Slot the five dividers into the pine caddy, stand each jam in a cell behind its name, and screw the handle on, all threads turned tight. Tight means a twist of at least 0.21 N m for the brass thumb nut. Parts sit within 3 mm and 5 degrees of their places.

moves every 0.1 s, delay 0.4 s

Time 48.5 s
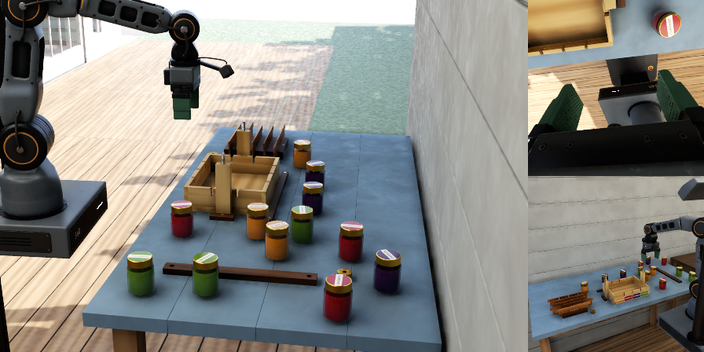C520 R457616655500600500492500400094e374553647

hold
R500497500
R500491500e500491500
R500483500e500482500
R500476500e500477500
R500473500e499478500
R500475500e499479500
R500478500e500479500
R500480500e500479500
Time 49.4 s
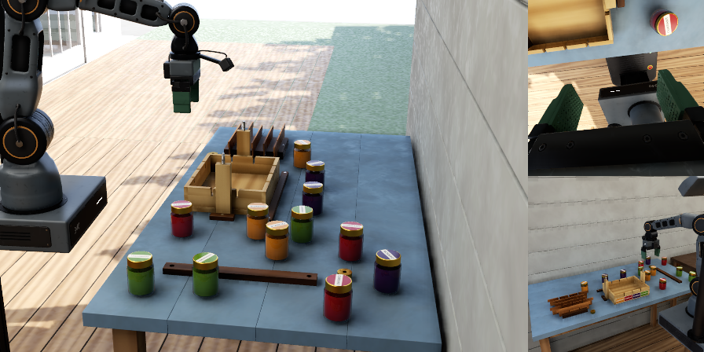C520 R457609655500600500492500400094e374547647

R500480500e500479500
R500484500e501479500
Re501485500
hold
hold
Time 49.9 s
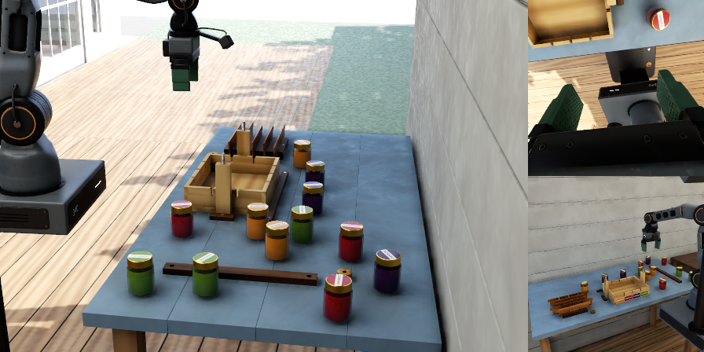C520 R457597655500600500492500400094e374536647

hold
hold
hold
B502500505
B505500514
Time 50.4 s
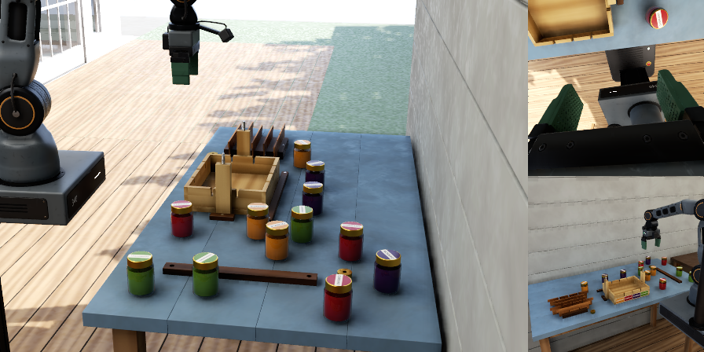C520 R457595655500600500492500400094e374532647

B509500526
B513500537
R500500501 B516501547
B519501556
B522501564
B525502570
